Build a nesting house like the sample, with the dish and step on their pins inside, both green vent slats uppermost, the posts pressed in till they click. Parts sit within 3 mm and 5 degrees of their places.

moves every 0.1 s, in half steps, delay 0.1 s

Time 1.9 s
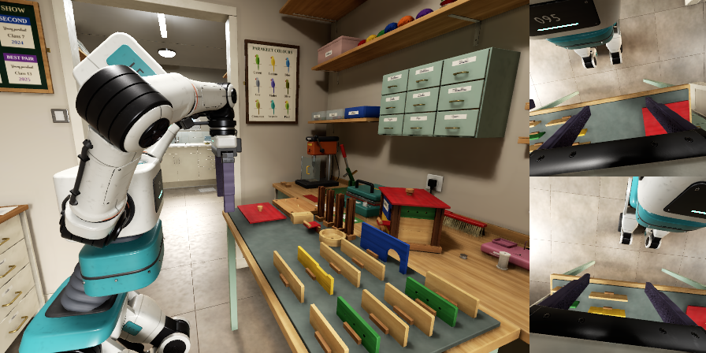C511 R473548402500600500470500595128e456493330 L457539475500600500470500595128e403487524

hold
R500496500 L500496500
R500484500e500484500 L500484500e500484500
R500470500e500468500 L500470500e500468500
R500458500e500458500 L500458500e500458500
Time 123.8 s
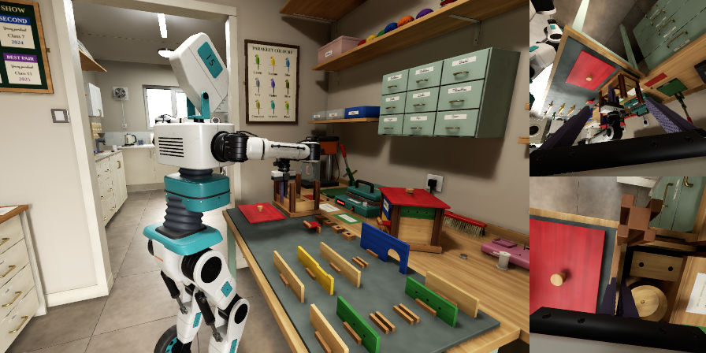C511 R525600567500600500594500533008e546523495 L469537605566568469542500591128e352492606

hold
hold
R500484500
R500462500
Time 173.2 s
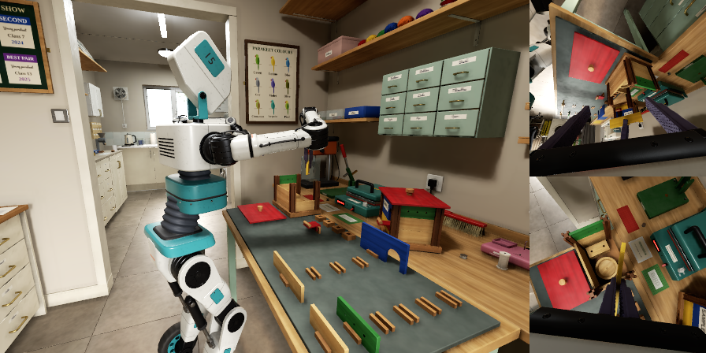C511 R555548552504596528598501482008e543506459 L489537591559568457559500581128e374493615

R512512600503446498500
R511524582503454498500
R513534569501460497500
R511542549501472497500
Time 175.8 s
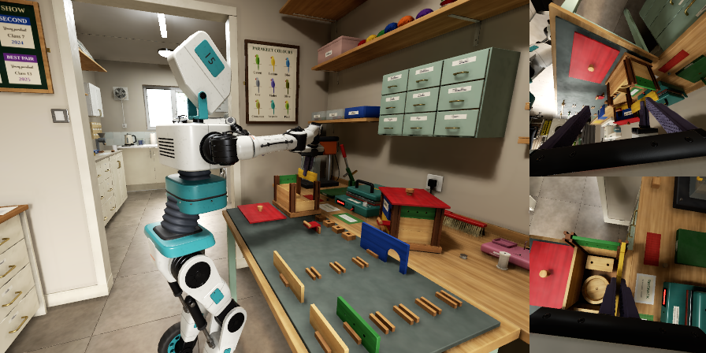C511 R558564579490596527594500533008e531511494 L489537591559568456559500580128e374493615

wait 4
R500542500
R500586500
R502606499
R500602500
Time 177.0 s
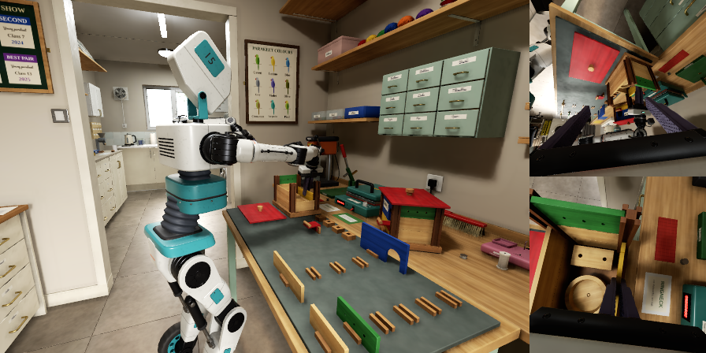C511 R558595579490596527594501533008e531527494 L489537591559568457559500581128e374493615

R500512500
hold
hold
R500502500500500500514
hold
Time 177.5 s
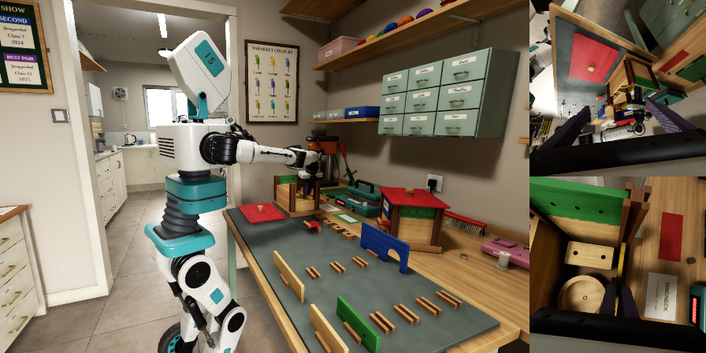C511 R558600579490596528594500533008e530529494 L489537591559568457559500580128e374493615

hold
hold
R500496500
R500478500
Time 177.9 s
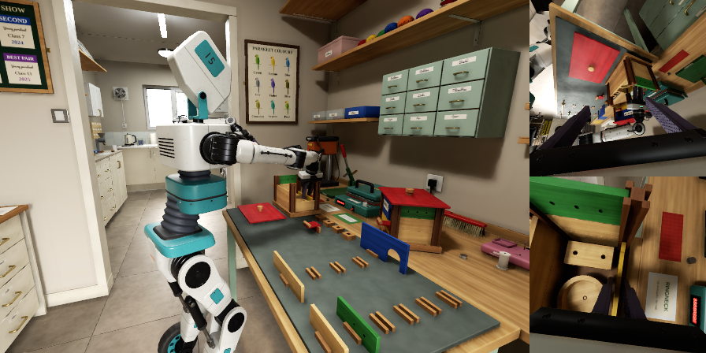C511 R558600579490596528594500533022e530529494 L489537591559568456559500580128e374493615

R501456497
R497430490
R493414476
R487414447497500499500
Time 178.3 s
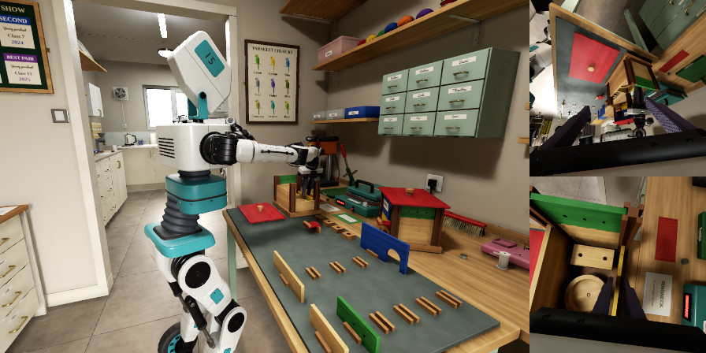C511 R558591578490596528594500533022e533525491 L489537591559568456559500580128e374493615

R479428417
R473436395
R470440386497500502500
R468444382
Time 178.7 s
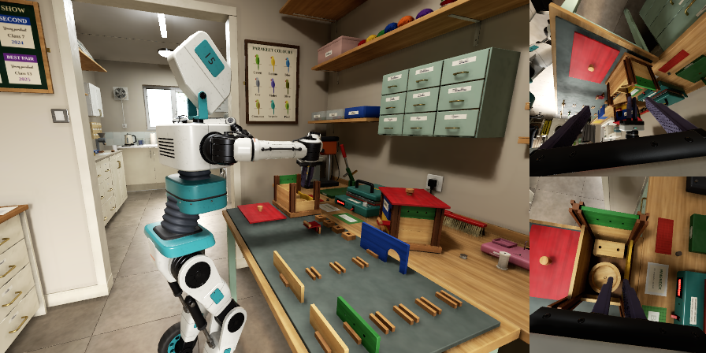C511 R554574562492596527594499533022e542518471 L489537591559568456559500580128e374493615

R467454380496500500500
R466474376494500501500
R467494373
R466514371495498503500
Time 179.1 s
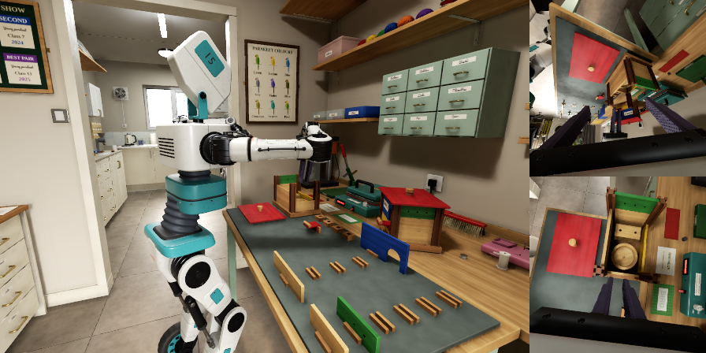C511 R547564536493597525595498532022e544515446 L489537591559568456559500580128e374493615

R467524373496498500500
R467530373496500500500
R467532373494500501500
R466532371
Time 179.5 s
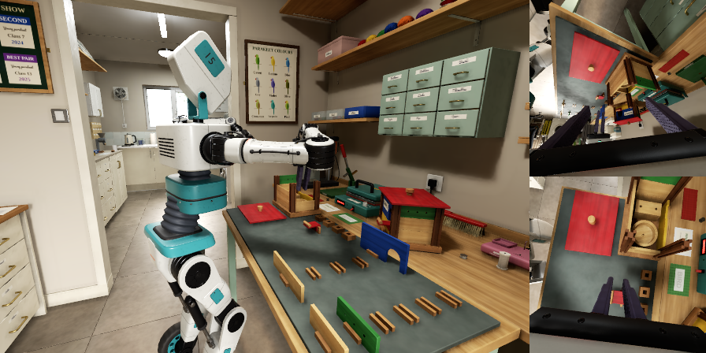C511 R540568508494597523595498533022e538517419 L489537591559568456559500580128e374493615

R467532373497498502500
R467532373496498500500
R467532373494500501500e393484401
R467530373e379488413
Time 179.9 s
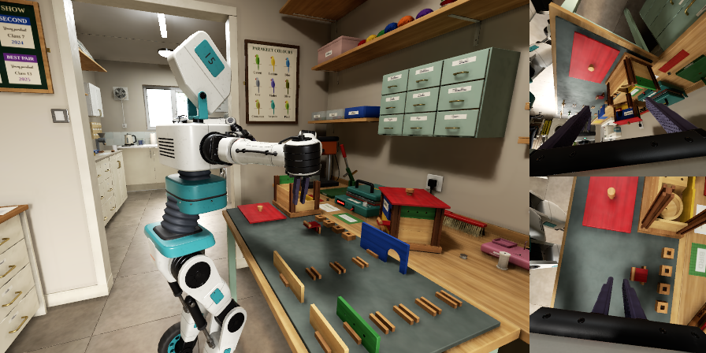C511 R533575481494598521594499533022e519515394 L489537591559568456559500580128e374493615

R467530373496500500500
R467530373
R467532373495500499500
R467530373495500499500e364486478
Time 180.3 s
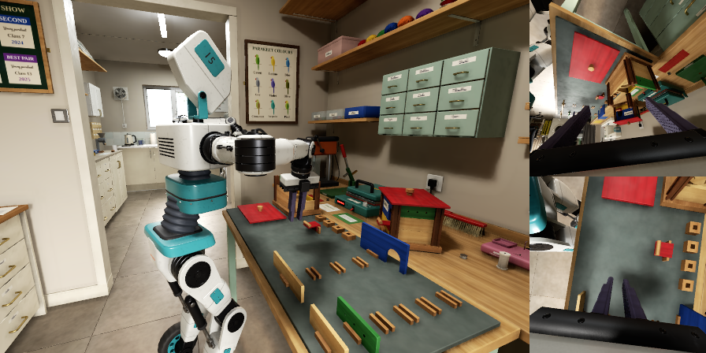C511 R526582453494598519594499533022e490512377 L489537591559568456559500580128e374493615

R467530373496500500500e372490492
R468530375496500500500e383490502
R470530378e401490510
R476532405496500500500e433496509
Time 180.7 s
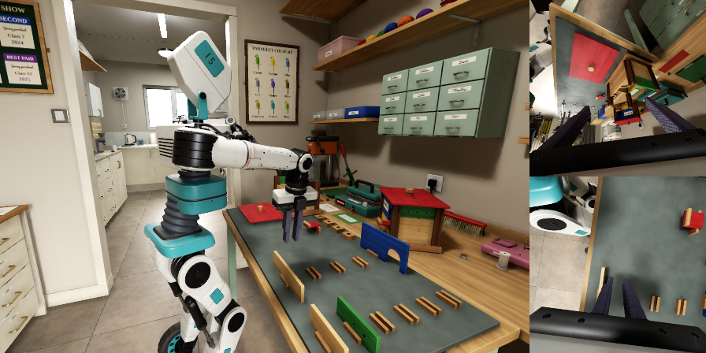C511 R519589426495598517594499533022e460509374 L489537591559568456559500580128e374493615

R483534436496500500500e462500506
R492522467
R498508489
hold
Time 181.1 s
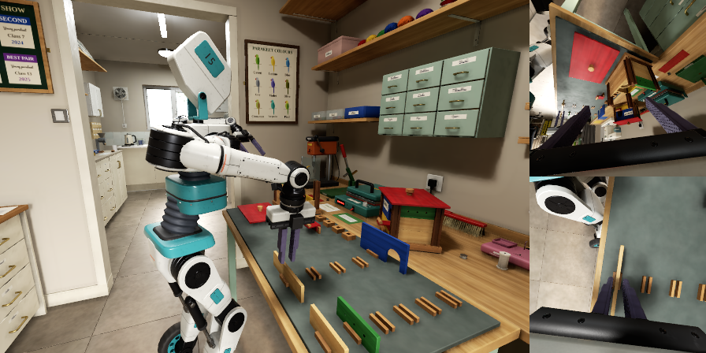C511 R515595410495599515594500533022e450509376 L489537591559568456559500580128e374493615

hold
hold
hold
hold
R500536500e517490497
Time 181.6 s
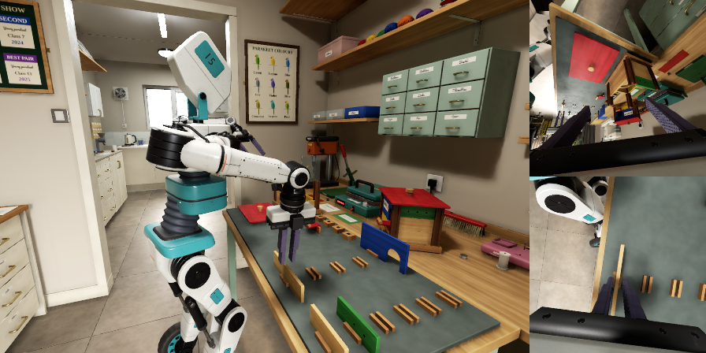C511 R515595410495599514594500533022e450509375 L489537591559568457559500580128e374493615

R500568500e535476496
R500556500e536472498
R500526500e521480499
R499508498499500498500
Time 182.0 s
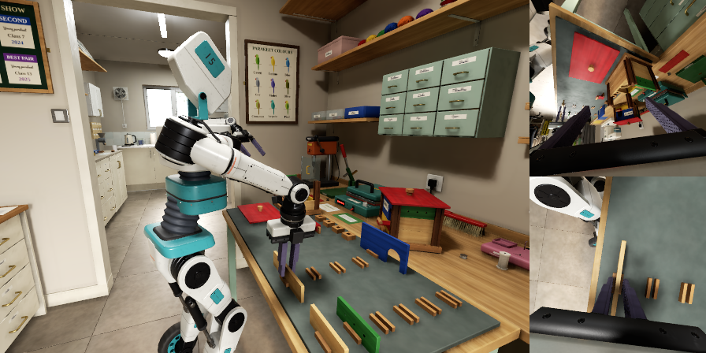C511 R515605410494599514594501533022e456505375 L489537591559568456559500581128e374493615

hold
hold
hold
R500500500500500500478
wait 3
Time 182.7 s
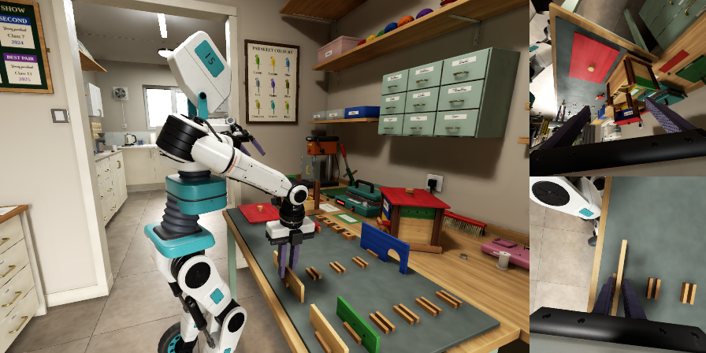C511 R515606410495599514594500533022e457504375 L489537591559568456559500580128e374493615

hold
hold
R501488502
R499466503
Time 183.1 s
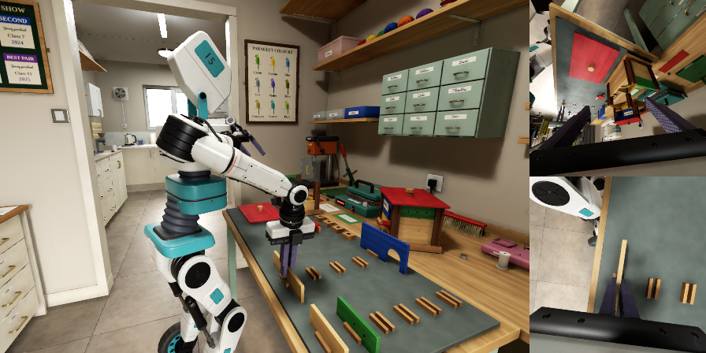C511 R515606410495599514594500533008e457504375 L489537591559568456559500580128e374493615

R501436518
R505408544e490478506
R504396570e505480504
R505398588e525486499
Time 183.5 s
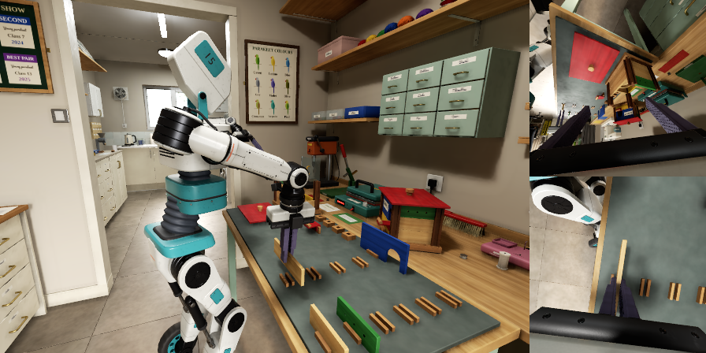C511 R516593415496599514594500533008e455500376 L489537591559568457559500581128e374493615

R507404598e548492495
R506406601
R506406601
R507404603
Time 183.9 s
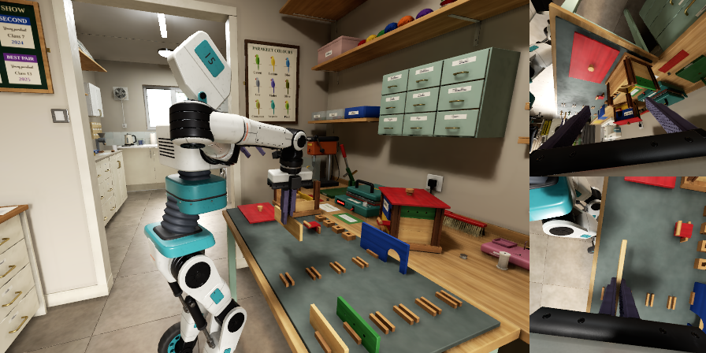C511 R517571435496599513594500533008e464497376 L489537591559568457559500581128e374493615

R508416604
R506436605
R506454601
R508476584
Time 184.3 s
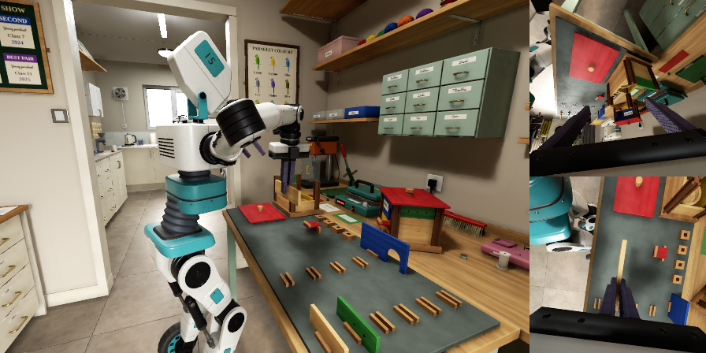C511 R518554456496599513594500533008e491497380 L489537591559568457559500581128e374493615

R506492566
R503498556
R504500554
R506502557e596602608
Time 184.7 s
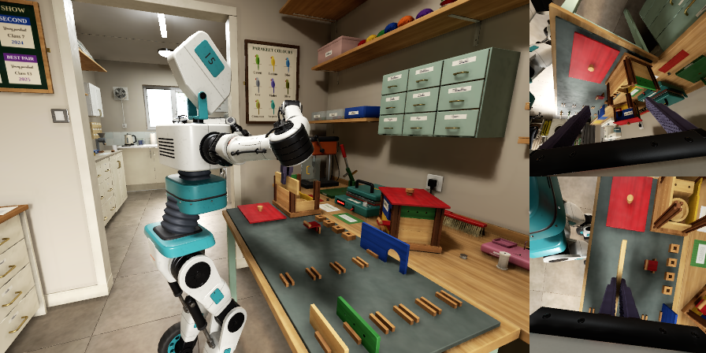C511 R519550472495599514594500533008e518511393 L489537591559568457559500581128e374493615

R507500582e587564628
R507498610e577524638
R508498628e559488632
R508500632e540466616
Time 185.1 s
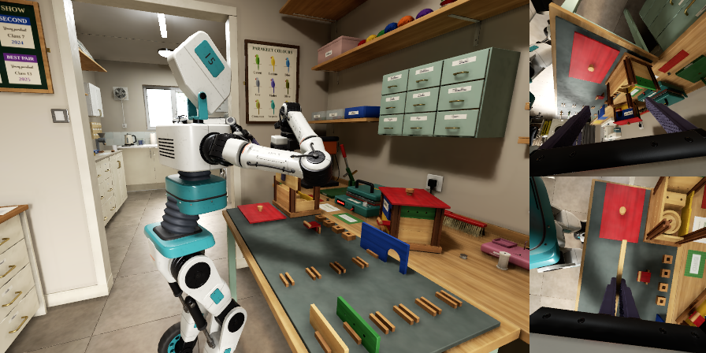C511 R521550489495599513594500533008e537526420 L489537591559568457559500581128e374493615

R508500632e527452598
R509500634e515440593 Le500500500
R510500636e507436594
R510500636e498456603
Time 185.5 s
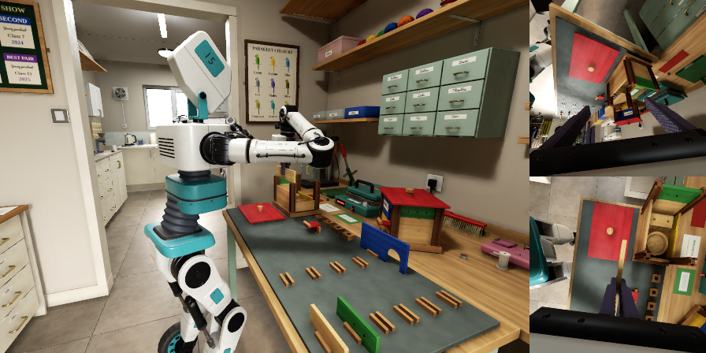C511 R522550518495599512594501533008e544516445 L489537591559568457559500581128e374493615

R510500636e490476608
R510502636e481490613
R511514628e474496606
R509530618
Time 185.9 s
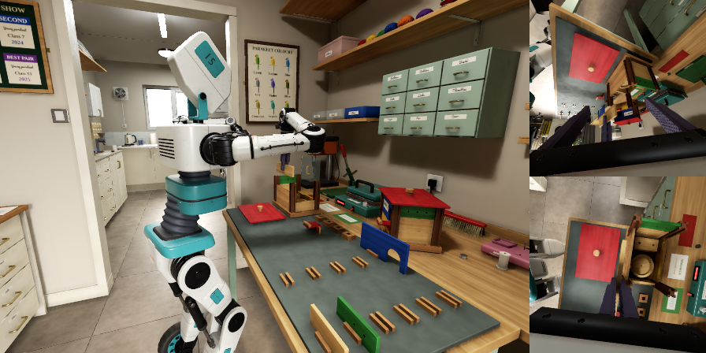C511 R524550547495599512594501533008e542509470 L489537591559568457559500581128e374493615

R506540585
R504542546
R502530520
R501514506
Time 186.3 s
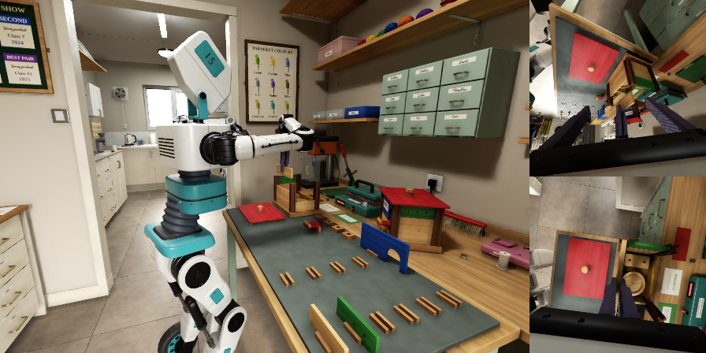C511 R526557565496599513594500533008e537510484 L489537591559568457559500581128e374493615

hold
hold
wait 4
R500502500
R499506498
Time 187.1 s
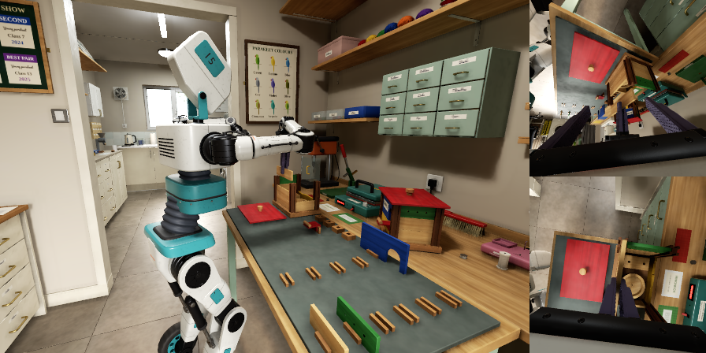C511 R526559566495599514594500533008e537512484 L489537591559568456559500580128e374493615

R499508498
R500510500
R500512500
R500512500
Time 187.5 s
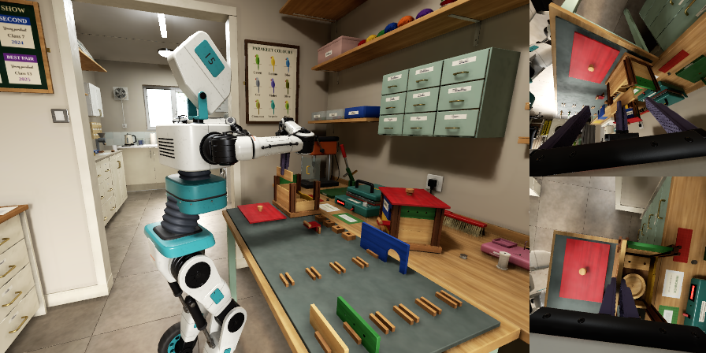C511 R526561566495599514594500533008e537512484 L489537591559568456559500580128e374493615

R500510500
R500510500
R500512500
hold
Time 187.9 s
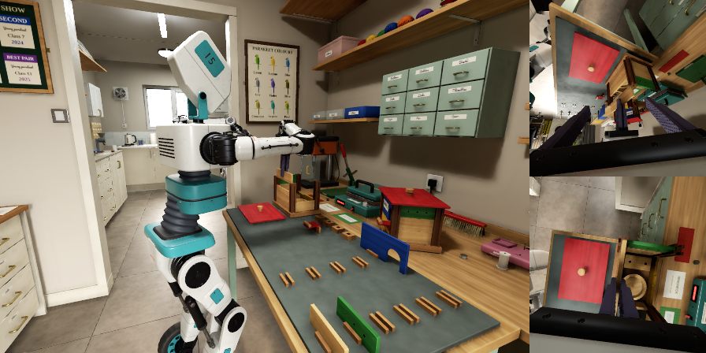C511 R526563566495599514594500533008e537514484 L489537591559568456559500580128e374493615

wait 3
R500500500
hold
hold
R500532500
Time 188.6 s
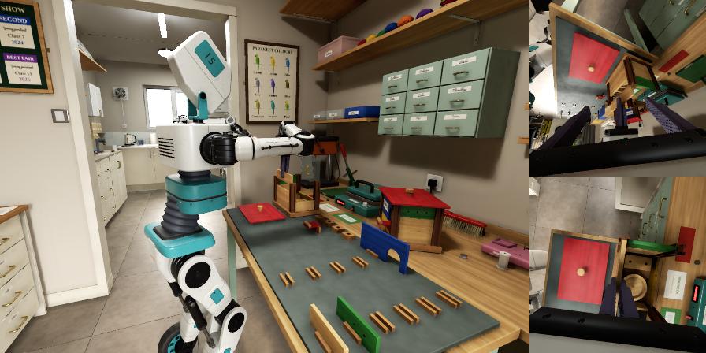C511 R526564566495599514594500533008e537514484 L489537591559568456559500580128e374493615

R500560500
R500554500
R500530500
R500512500
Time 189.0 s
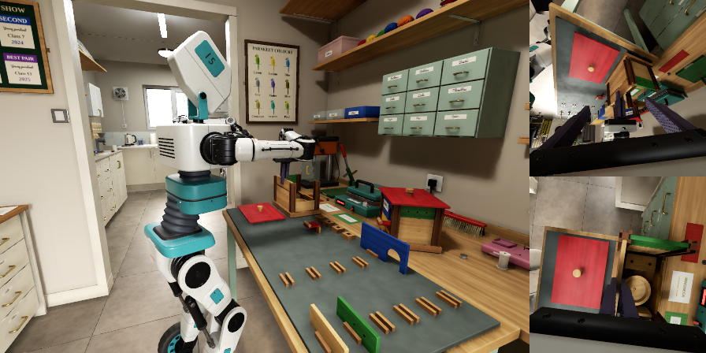C511 R526574566495599514594500533008e538519483 L489537591559568456559500580128e374493615

hold
hold
R500500500500500500514
hold
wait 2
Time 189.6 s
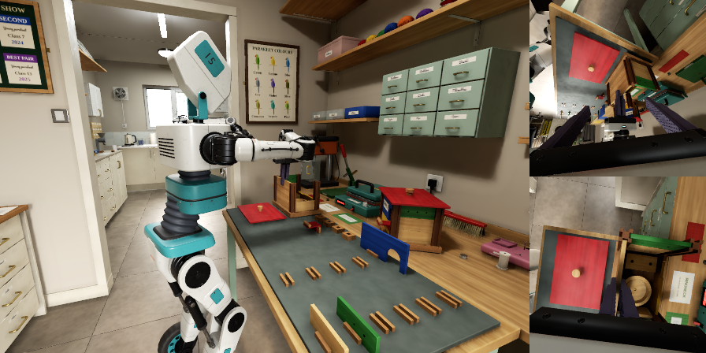C511 R526575566495599514594500533008e538520483 L489537591559568456559500580128e374493615

hold
hold
R500490500
R500470500
R500452493
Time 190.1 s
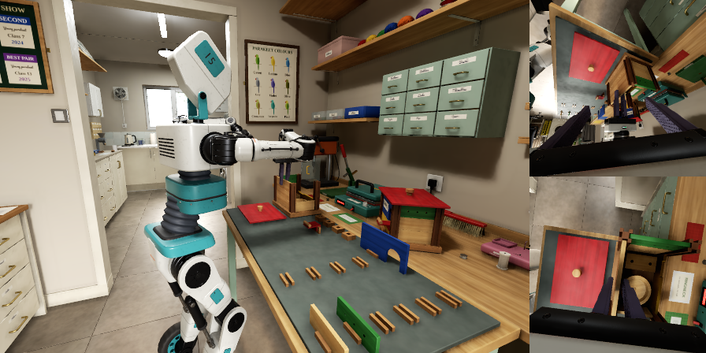C511 R526573566495599514594500533022e538519483 L489537591559568456559500580128e374493615

R500442481
R500452453
R501474416497500499500
R503492387
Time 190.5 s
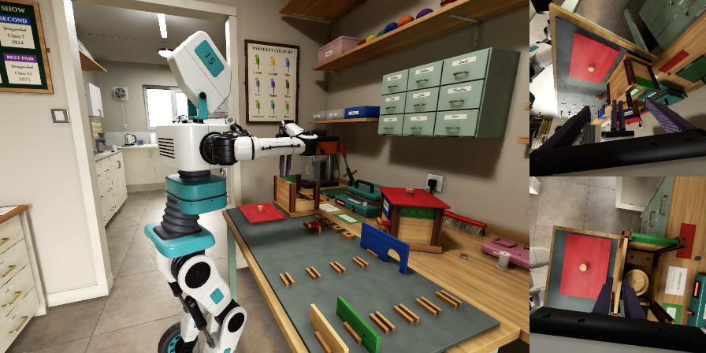C511 R526563559496599514594499533022e539514479 L489537591559568456559500580128e374493615

R505500374496500500500
R503502371
R503502371496500500500
R503502371496500500500
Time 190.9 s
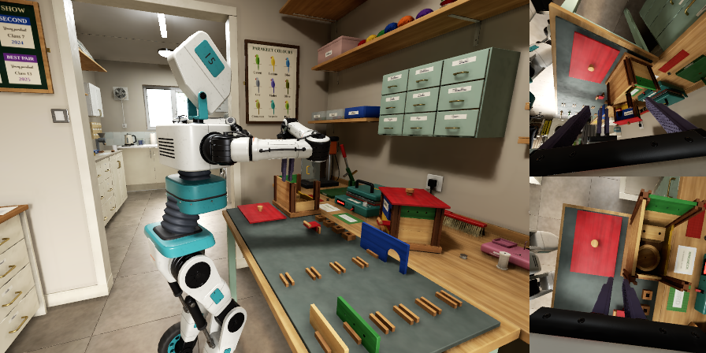C511 R527562532496599513594499533022e544516456 L489537591559568456559500580128e374493615

R503500371496500500500
R503502368494500501500
R503502368
R503500371496498500500
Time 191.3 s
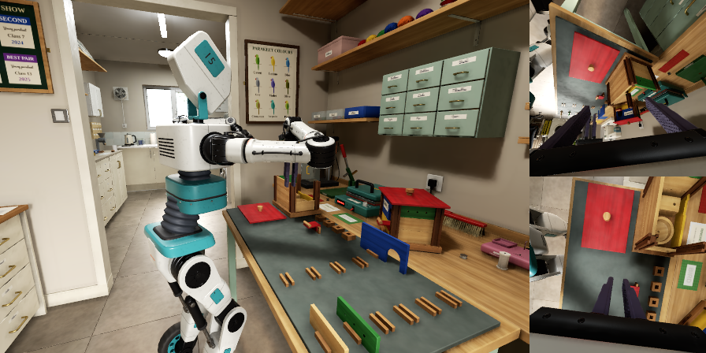C511 R528562503497599510594499533022e541517429 L489537591559568456559500580128e374493615

R503500371
R502502369496500500500
R503500368496500500500
R504500370496500500500
